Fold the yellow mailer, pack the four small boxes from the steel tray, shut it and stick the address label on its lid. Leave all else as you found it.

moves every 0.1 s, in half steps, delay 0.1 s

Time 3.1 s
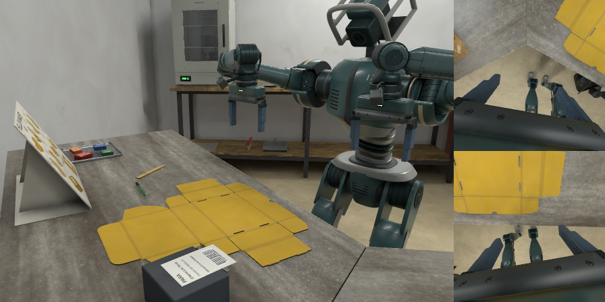C517 R513570530500600500433500574110e502527604 L586569454501600501432500573110e660524451

hold
R500494500 L500494500
R500480500e500482500 L500480500e500482500
R500464500e500464500 L500464500e500464500
R500456500e500456500 L500456500e500456500
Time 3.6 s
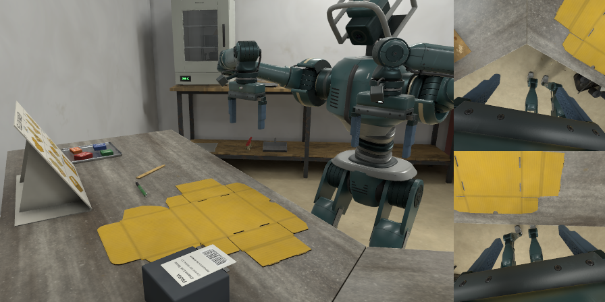C517 R513567530500600500433500574110e502525603 L586566454501600501432500573110e660523451

R500458500e500458500 L500456500e500458500
R500466500e500462500 L500464500e500460500
R500482500e498476501 L500482500e500476500
L500496500
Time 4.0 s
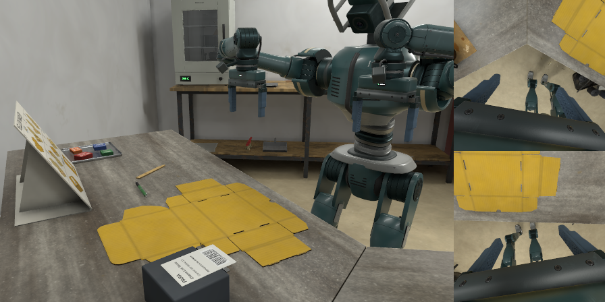C517 R513559530500600500433500574110e502516603 L586557454501600500432500573110e660513451

hold
hold
hold
hold
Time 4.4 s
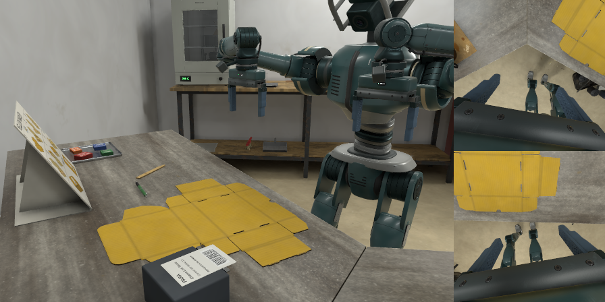C517 R513559530500600500433500574110e502515604 L586557454501600501432500573110e660513450

R502498499
R506500495498504496500
R513500490494508492500
R522500481491512486500e500500500
R530498475489518481500e501496502
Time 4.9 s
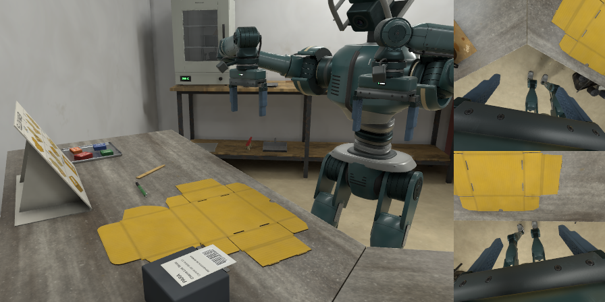C517 R514558529503600498435503576110e502516603 L586557454501600501432500573110e660513450

R538494469486524475500e501496502
R546490461483530468500e500500504
R551482454482536462500e500500504
R556474450484542457500e500500500
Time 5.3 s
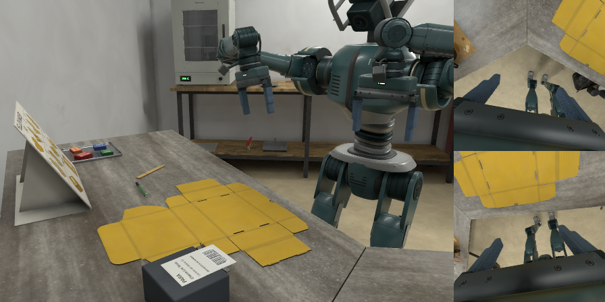C517 R523557522520597486452522585110e502515604 L586557454501600500432500573110e660513450

R557464443485548449500e500500500
R555452437487554440500e500500500
R550436433490558432500e501496502
R540424430494562426500e501496502
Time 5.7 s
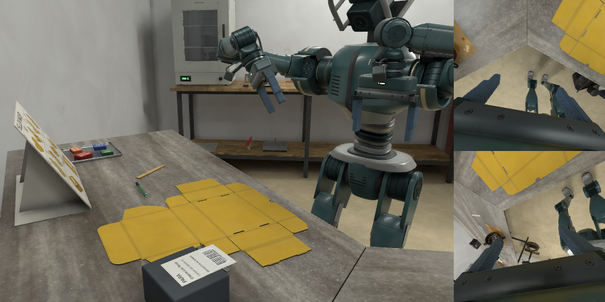C517 R535550509545582464497542591110e502515603 L586557454501600500432500573110e660513451

R527412426496566416500e500500504
R505406425500568410500e500500504
R483398426505568401500e499502503
R461400430507566395500e499502503
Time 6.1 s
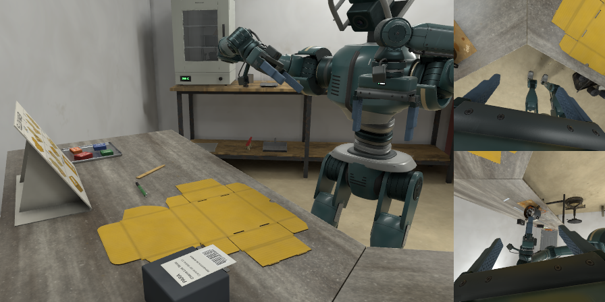C517 R541531493560547435562524575110e502514604 L586557454501600500432500573110e660513451

R437406436509566390500e499502503
R424408449510562385500e500500504
R417412464509556381500e500500509
R408424477507554378500e501496511
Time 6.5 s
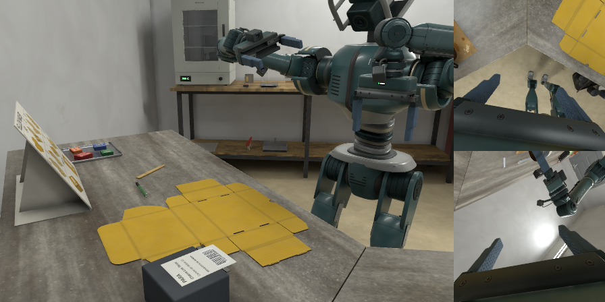C517 R529510480543508410582456536110e502513604 L586557454501600501432500573110e660513450

R399446487506552376500
R395474498504550377500
R400500507505546383500
R402522517504546386500
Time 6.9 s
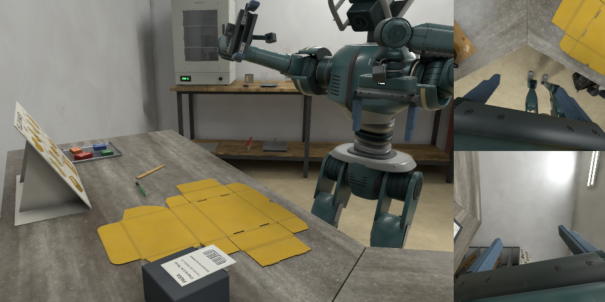C517 R507498477502490401519402510110e503512606 L586557454501600500432500573110e660513450

R413538527504548390500e501498506
R427554534505548396500e503494505
R442564540504548403500e503492505
R457570544505546412500e501496506
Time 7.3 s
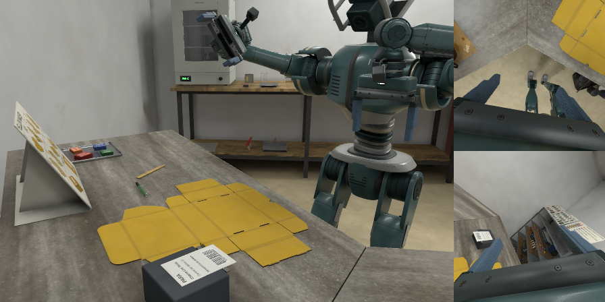C517 R488506482464508407443419515110e503512608 L586557454501600501432500573110e660513451

R472572548507544420500e502494504
R484570551507544430500e502494504
R495564551509542439500e502496504
R500558548510538445500e502496504
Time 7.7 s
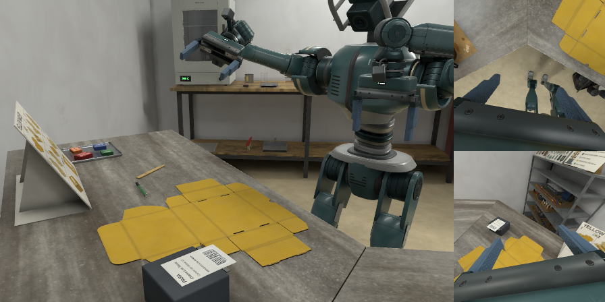C517 R482522493449539423415465538110e503511609 L586557454501600501432500573110e660513451

R506550546509532454500e502496504
R510542540509528463500
R512534534509524472500
R510524526508518479500
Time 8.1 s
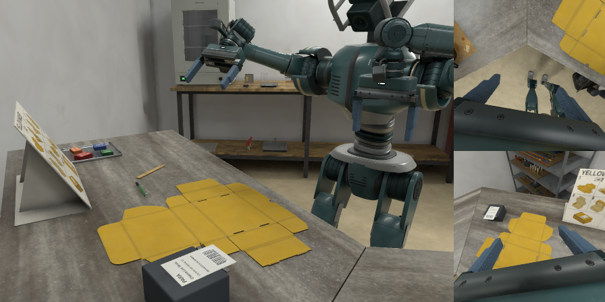C517 R483533503450562440420493559110e503510610 L586557454501600501432500573110e660513451

R507516519506514484500
R503510512503508492500
hold
hold
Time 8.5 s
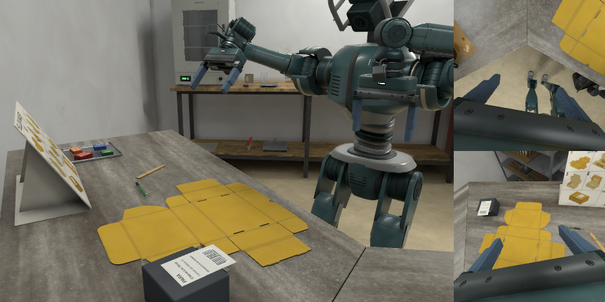C517 R484537507452570448426500567110e503510610 L586557454501600501432500573110e660513451

R500500500500500500500
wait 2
L499500503501498502500
L493500508503496503500
L483498517510492507500
L475498527514488511500e498496501
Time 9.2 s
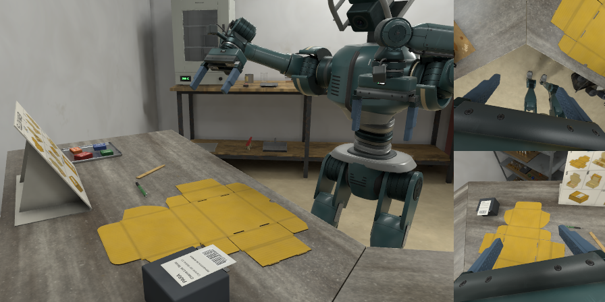C517 R484537507452571448426500567110e503510610 L586557455499600502431499572110e660513450

L469496537518482516500e501494502
L460490547524476518500e498496501
L452482553532470521500e497502499
L445474561541464521500e497502499
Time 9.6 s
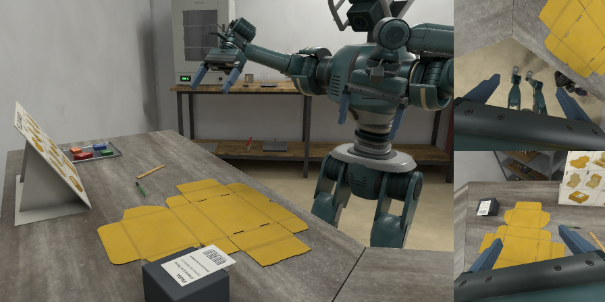C517 R484537507452571448426500567110e503510610 L578556463488598514423481561110e659512451

L441466567547460520500e496500500
L435454570555454519500e494498501
L430438572565448516500e496500500
L429424566572446513500e496500500
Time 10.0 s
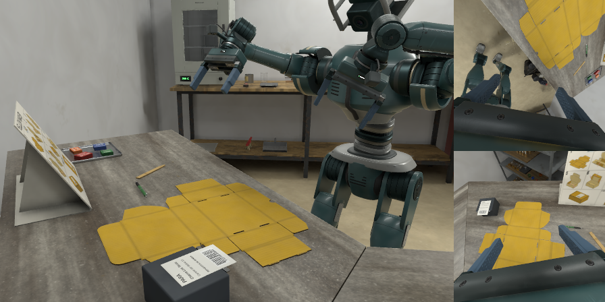C517 R484537507452571448426500567110e503510610 L565549477465585539414454524110e658512451

L428410560580444507500e496500500
L429398546589442503500e496500500
L430390530598440498500e496500500
L432384510607442492500e496500500
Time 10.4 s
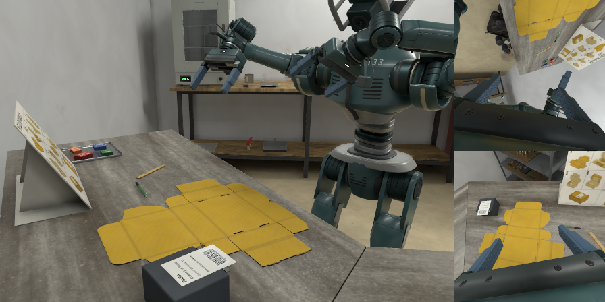C517 R484537507452571448426500567110e503510610 L549530490439553560421455459110e657511451

L435384488613444487500
L440392466619446485500
L448404445622450483500
L454422424626452481500
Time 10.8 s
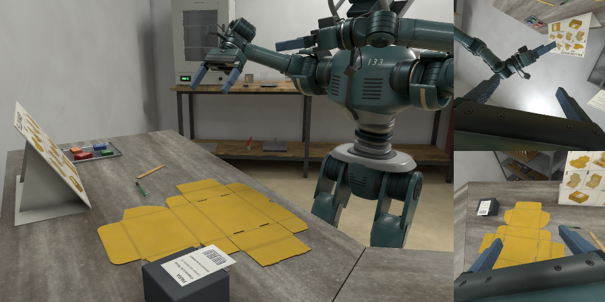C517 R484537507452571448426500567110e503510610 L535505488416509553449518416110e655511451

L461444410628454480500
L468470402627456483500
L477494398625458484500
L487518400623458485500
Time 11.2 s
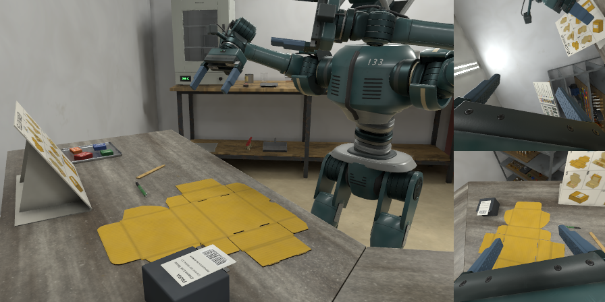C517 R484537507452571448426500567110e503510610 L526493469402487516481590460110e654511451

L496540405621456486500e494498501
L505558416615456486500e494496501
L515568429607456488500e494498501
L523578445598456488500e494498501
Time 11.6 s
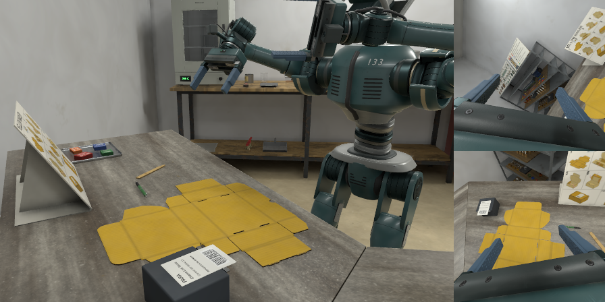C517 R484537507452571448426500567110e503510610 L525500449403501476490589544110e652510451

L530580460589456487500e496496502
L535578475577456486500e495494503
L539576484570456485500e494498501
L539570493562460487500e494500501
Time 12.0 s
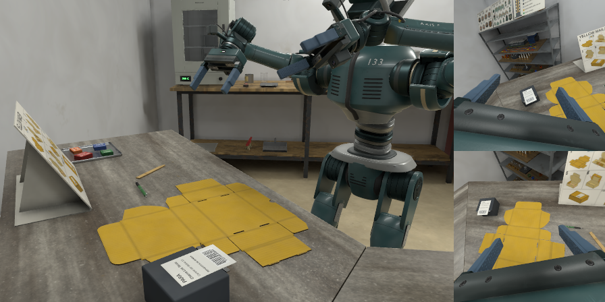C517 R484537507452571448426500567110e503510610 L532518439416534457473544586110e651510451

L539562499553464486500e496496502
L537552505543468489500
L533542509534472488500
L528536509528478489500
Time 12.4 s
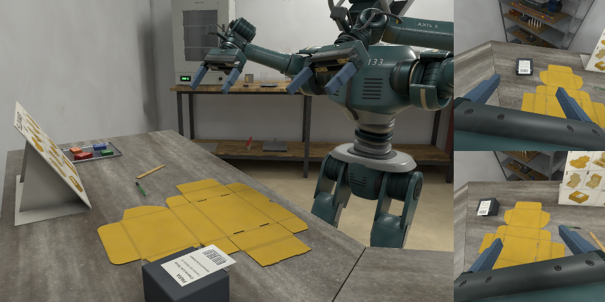C517 R484537507452571448426500567110e503510610 L541531439433559455451511586110e650510451

L521526508521482493500
L515516504513488494500
L508508503
L502502499502498499500
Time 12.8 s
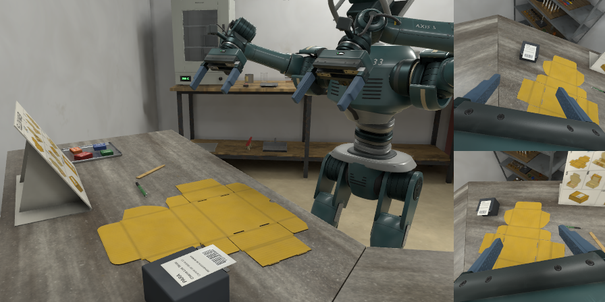C517 R484537507452571448426500567110e503510610 L546537441443570457439500580110e650510451

hold
hold
R524520504509488500495 L498528525511504495484
R548538509517474499491 L496556548521508493469
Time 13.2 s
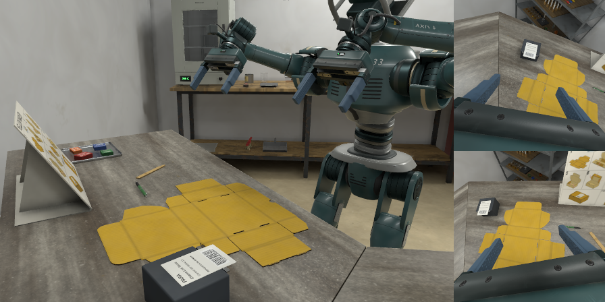C517 R484537507452571448426500567110e503510610 L546538441444571457439500579110e649510451

R555546510520470500500 L494570558524508491500
R553546510521470501495 L494568558526508490460e485518496
R554548512522470501500 L495566560526510490460e481518498
R554546512522468499496 L495568560524510491460e483522497
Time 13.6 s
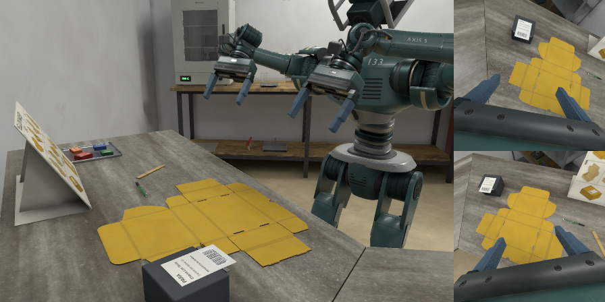C517 R495546509462577449414491550096e503512611 L545551452447580473443490581105e647514450

R553546510520470500500 L494566558524508491460e483524497
R554546512520470500495 L496566557526508490460
R554544512520470500500e500500487 L496564557526508490460
R554544512521470501496e501498482 L496564557527508492460
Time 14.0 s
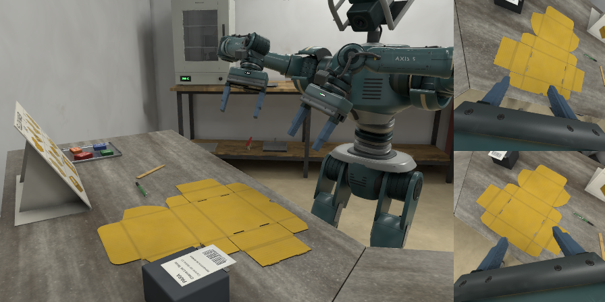C517 R507556512474585454405485527087e502514610 L543566465452587492447478582069e642520450

R554544512521470501500e500500480 L497564559525508493460
R552546513520470500495 L496564557524508491460
R552544513520470500500 L497564559526510490460
R552544513522470499496 L496558553523508492466
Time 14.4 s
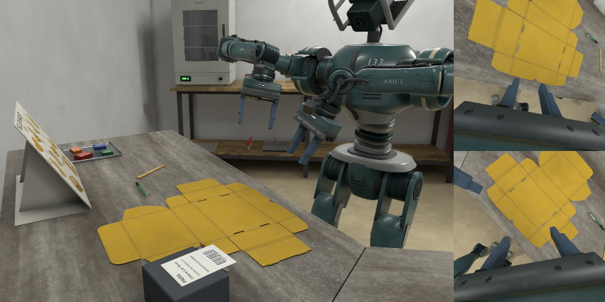C517 R519566515483591463402482501078e502514606 L543580478458590513450465579033e637527450

R552544513522470501500 L497536532514504496500
R552544513521470501495 L499512512
R552544513520470500500
R551544516520470500496
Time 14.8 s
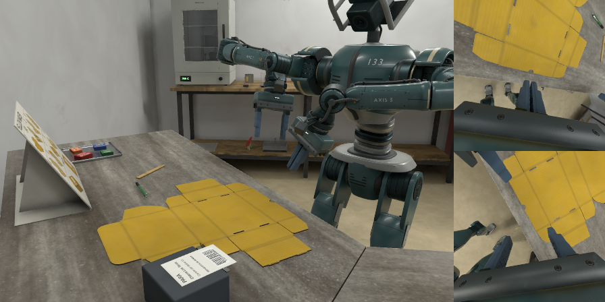C517 R531576517489596475404483476069e503516598 L542588486462589524451458577000e634533450

R551542514520470500500
R551542514520470500495e511504453
R551542514521470501500
R546538514518472501500
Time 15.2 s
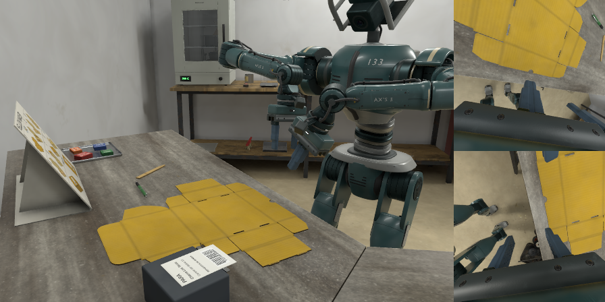C517 R543586521494599488413489452060e504518589 L542588486462589524451458577000e634533450

R528524509511482499500
R508508503
hold
hold
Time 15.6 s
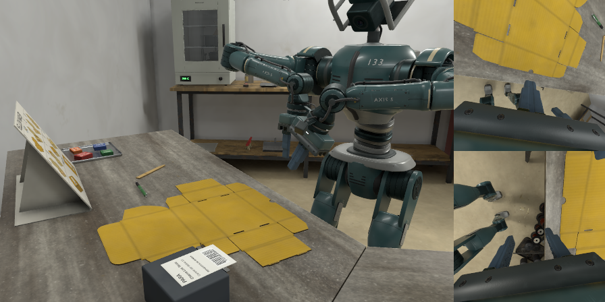C517 R549591523494600496420493440060e506519582 L542588486462589524451458577000e634533450

B501500499
B509502494
B524506483
B538509473
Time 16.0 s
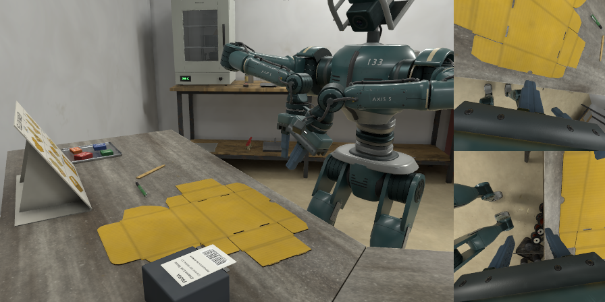C517 R547591522494600495419493441060e505519582 L540587485462589524453459578000e633533449

R495504494502500499500 B548511466
R497502497 B550511465
B545510469
B532507477
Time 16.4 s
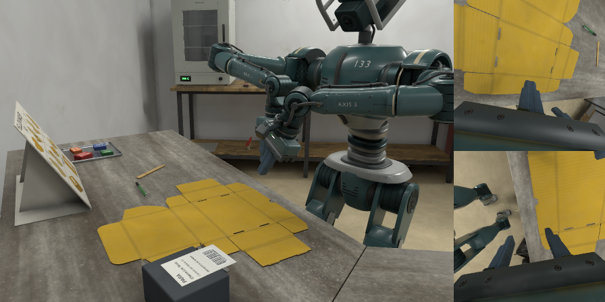C517 R529591512494600497414493450060e495519577 L518588476465589528460458582000e609533433

B516504488
L503496503500500500500
hold
hold
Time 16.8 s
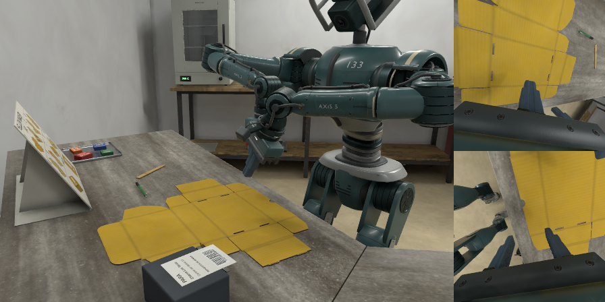C517 R524591510494600497412493452060e490519575 L512588474466589530463458583000e598533426

hold
L500502500
hold
hold
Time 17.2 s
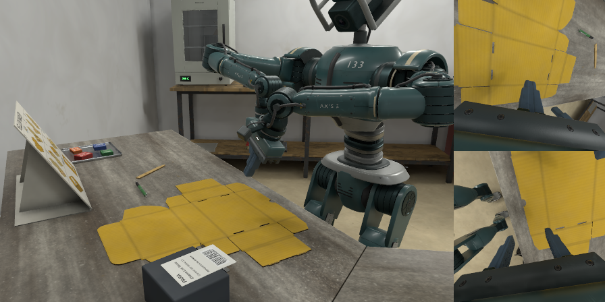C517 R524591510494600497412493452060e490519575 L512588475466589530463458583000e598533426

hold
R493530494 L499502498499500498515
R487558491 L501504497497500499529
R484570490500502500500 L501506497496500500500
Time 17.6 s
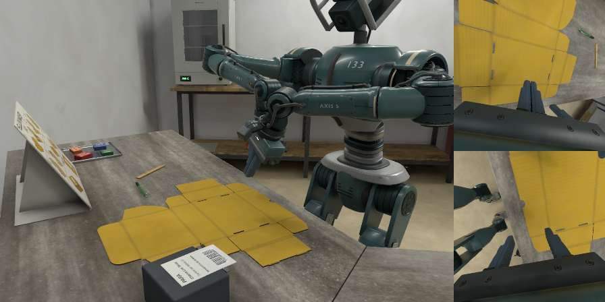C517 R523596509494600497412493452060e490521575 L512588475466590529463459583005e598533426

R486564489 L501506497497498499534
R492538493 L503506497497498497500
R497512497 L503508497497500497531
L501506497497500499500
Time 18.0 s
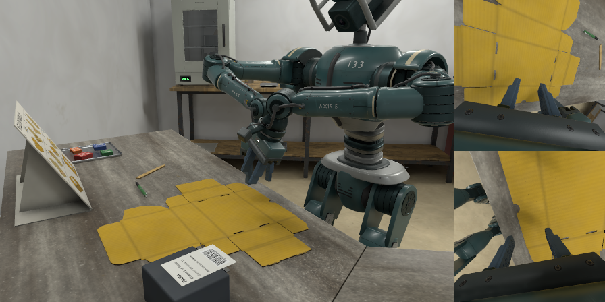C517 R521606508494600497412493453060e490528572 L512589474467591526462462584041e598533426

L501506497497500499528
L501506497495500498500
L501506497495498498524
L501506497
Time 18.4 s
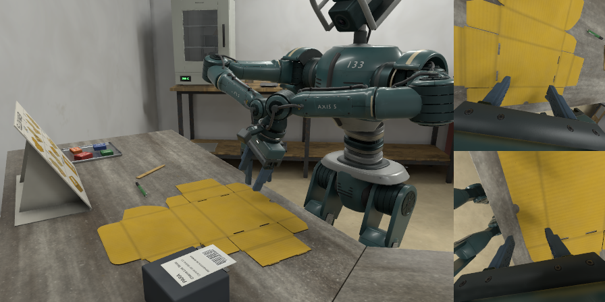C517 R521606508494600497412493453060e489528572 L513591473468592524461465585077e597532427

L501506497497500499521
L503506497497500499500
L503508497495498498514
L503514492491498495500
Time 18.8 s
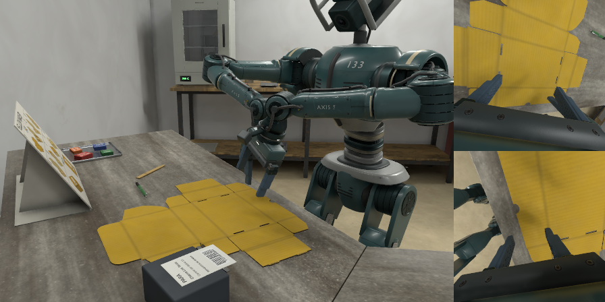C517 R521606508494600497412493453060e490528572 L513592472469593521460467586106e597532427

L505520487486498493500
L509530481478496490500
L511540475470494488500
L512552473467494487500
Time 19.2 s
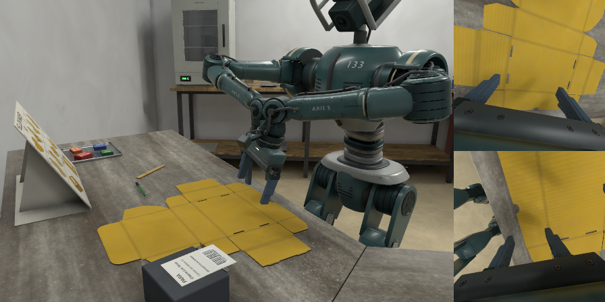C517 R521606508494600497412493453060e490528572 L515598469474596508456481588110e594532428

L512560473470494488500e465502520
L508540483483496492500
hold
L500500500
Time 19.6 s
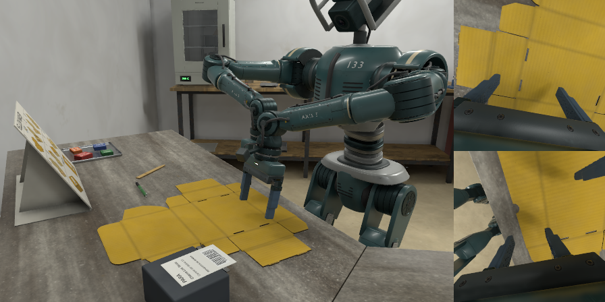C517 R521606508494600497412493453060e490528572 L516607465482598490453500588110e588532432

hold
R500506500
R500532500
R502558499e502524486 L500506500
R502556499e501526488 L502532499
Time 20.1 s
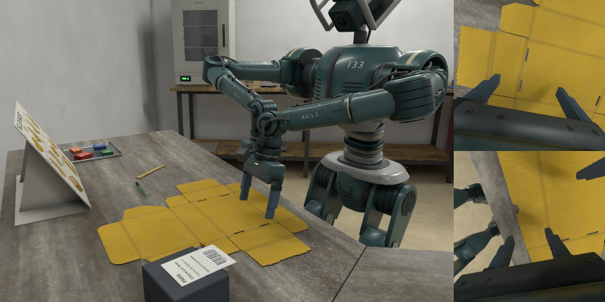C517 R521609508494600497412493453060e490530572 L516607465482598490453500588110e588532432

R500538500e501522493 L504558498
R500520500 L502562499
L500548500
L500526500
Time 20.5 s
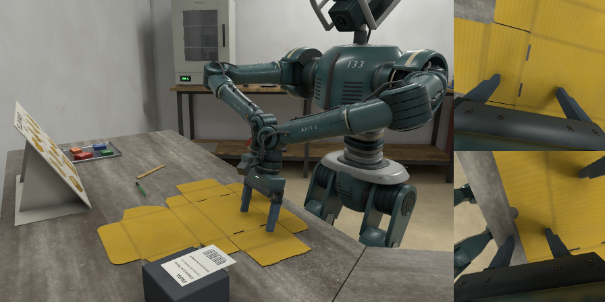C517 R521618508494600497412493453060e490534570 L517617465482598491453500588110e587537433

hold
hold
R488506492
R476504487
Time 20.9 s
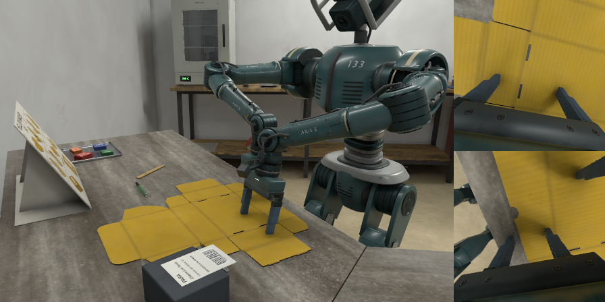C517 R521618508494600497412493453060e490534570 L517617465481598490453500588110e586537433

R474504486
R482502489
R487498491
R490492493
